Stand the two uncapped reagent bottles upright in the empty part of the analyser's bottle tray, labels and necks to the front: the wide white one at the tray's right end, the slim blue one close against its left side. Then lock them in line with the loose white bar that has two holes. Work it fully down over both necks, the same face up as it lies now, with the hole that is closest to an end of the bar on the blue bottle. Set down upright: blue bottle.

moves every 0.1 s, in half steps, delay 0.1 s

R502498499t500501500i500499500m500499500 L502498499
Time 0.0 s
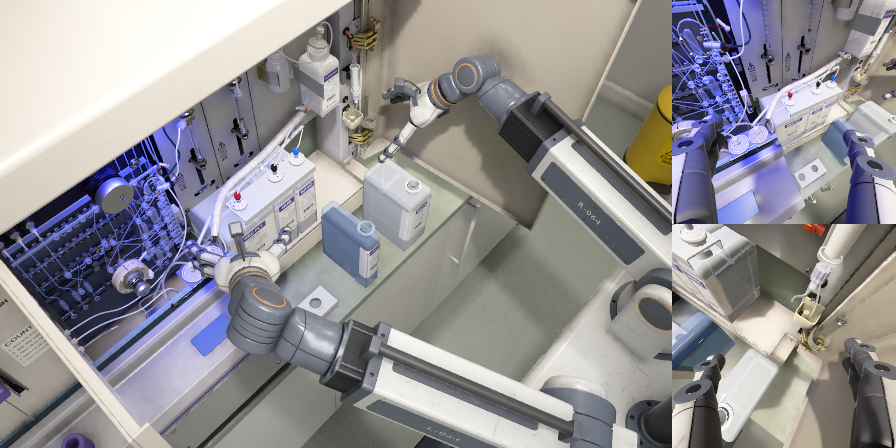C556 R526731466442578522513483598126t500425646i512574647m488574647e577686434 L461701376474555579596505528126t500575645i512426647m488426647e500675321

R506482493498504501500t500509500i500491500m500491500 L504484489
R512460484499510503500t500512500i500488500m500488500 L509460476
R518434472497516503500t500511500i500489500m500489500 L514436463
R521418464495522504500t500503501i500498501m500498501 L517422455
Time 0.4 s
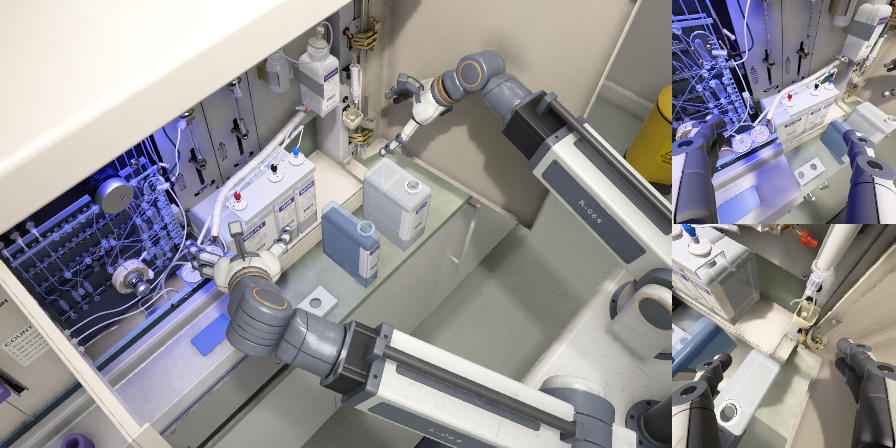C556 R528726464442578524518484597112t500435646i512564647m488564647e578684432 L462696373474555579596505528126t500575645i512426647m488426647e500672319

R522410462495524504500t500516502i500488502m500488502 L517416451
R522408462494524505500t500499499i500498499m500498499 L517414451
R523408463494524505500t500499499i500499499m500499499 L517412451
R523408463495524504500t500503500i500498500m500498500 L517412451
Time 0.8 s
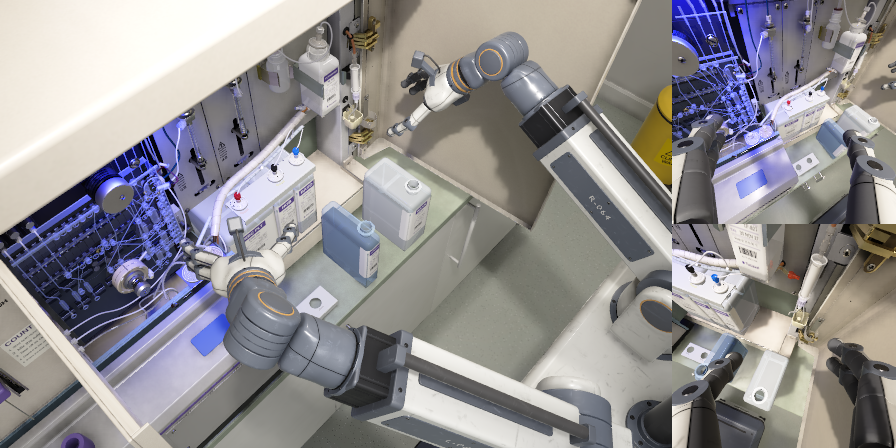C556 R532706457445577531536489593097t500442647i512556648m488556648e581670422 L466678363474555579596505528126t500575645i512426647m488426647e503658312

R525408463495524504500t500522500i500484501m500484501 L517414449
R522408462494522505500t500499499i500502499m500502499 L517414451
R522408462494522505500 L517416451
R523408463495524504500 L516418453
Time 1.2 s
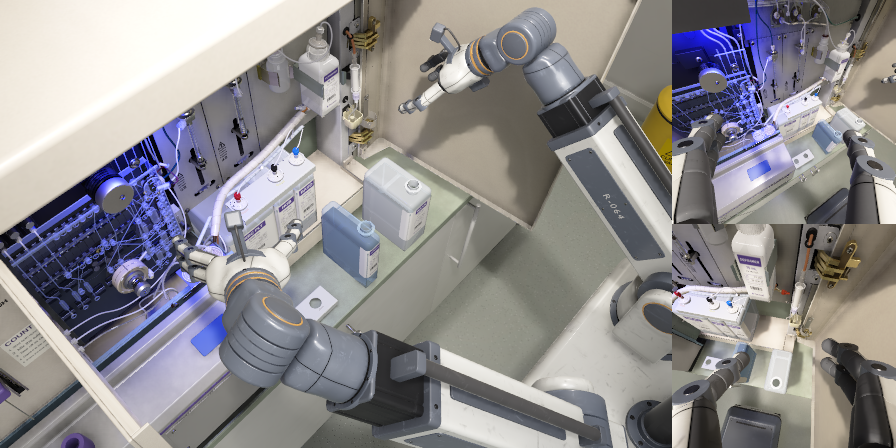C556 R537687449448577537552494585086t500449647i512552648m488552648e584655412 L469659352474555579596505528126t500575645i512426647m488426647e504643304

R523412463495524504500 L514434463
R522416466495522504500 L510454474
R516432473495518504500 L507474486
R512452482497512503500 L502488495
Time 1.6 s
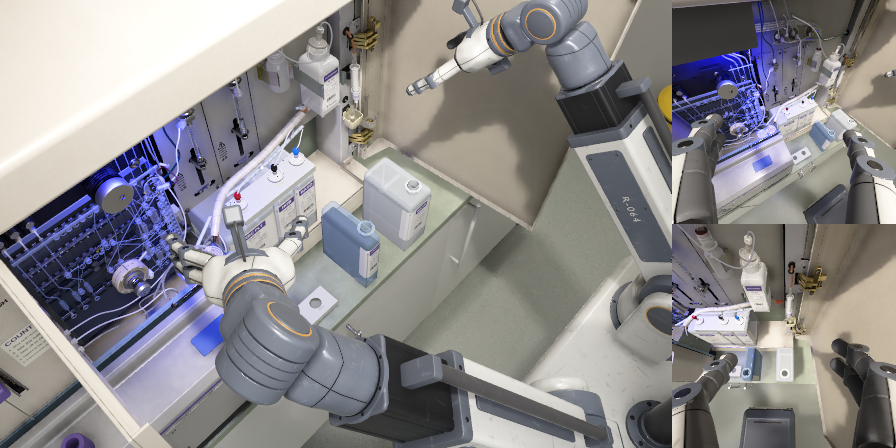C556 R542668442452576544566498575103t500439646i512560646m488560646e585640404 L472647345474555579596505528126t500575645i512426647m488426647e505631297

R507472490498506501500
hold
hold
hold
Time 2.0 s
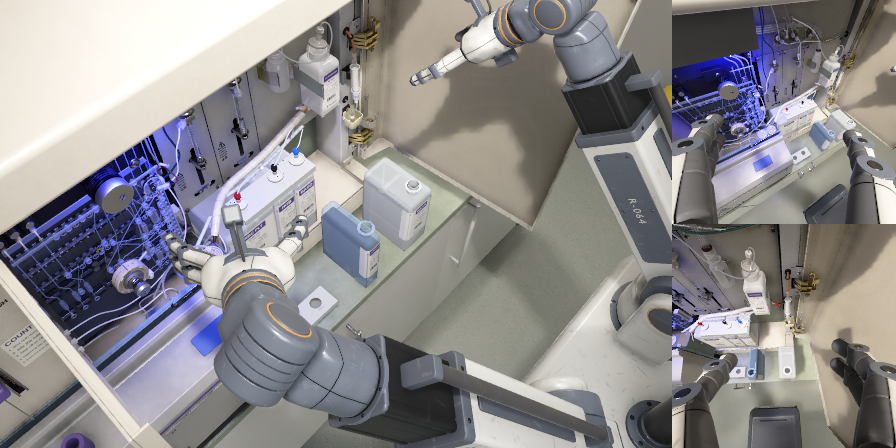C556 R543664440454577544569500572103t500439646i512560646m488560646e585634401 L472646344474555579596505528126t500575645i512426647m488426647e505630297

hold
hold
R503496501 L502496499
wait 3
R502500499 L503500501
R502506499e502510499 L503506501e500506500
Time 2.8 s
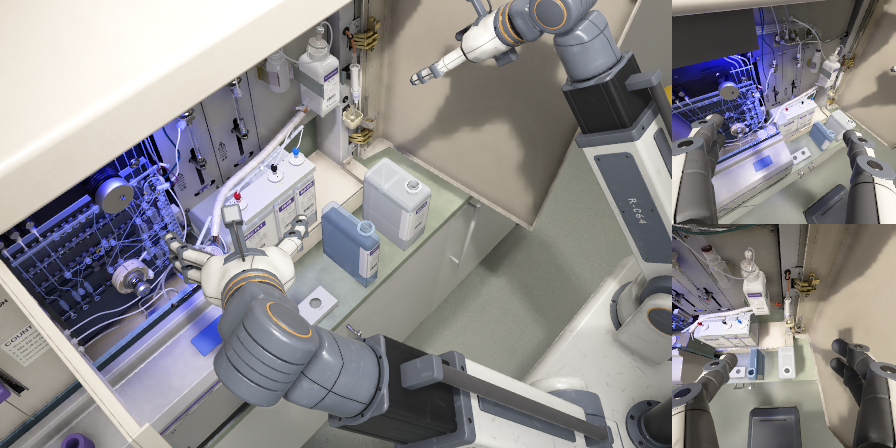C556 R543664440454577544569500572103t500439646i512560646m488560646e585634402 L472646344474555579596505528126t500575645i512426647m488426647e505630297

R502514499e500518500 L502514499e500516500
R502522499e500524500 L502520499e500522500
R502528499e500530500 L502526499e500528500
R502536499e500538500 L502534499e500536500
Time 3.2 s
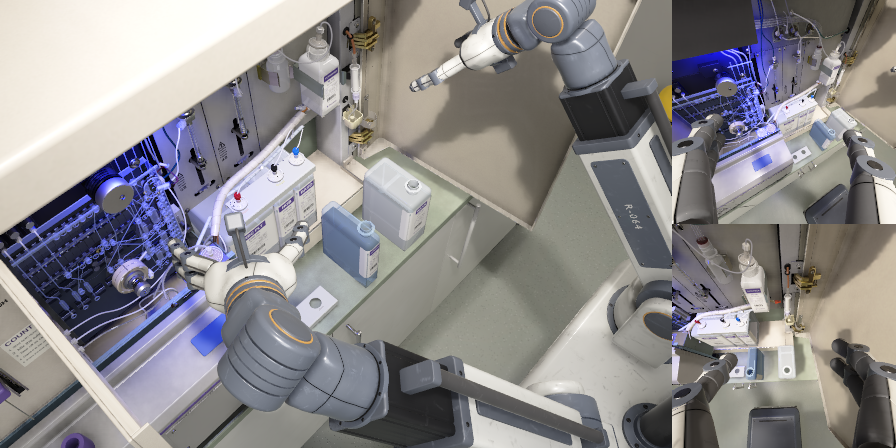C556 R543668440454577544569500572103t500439646i512560646m488560646e585637401 L472650345474555579596505528126t500575645i512426647m488426647e505633297

R500544500e500546500 L502544499e500546500
R500548500e500550500 L502550499e500550500
R502546499e500548500 L502546499e500548500
R502542499e502544499 L500542500e500542500
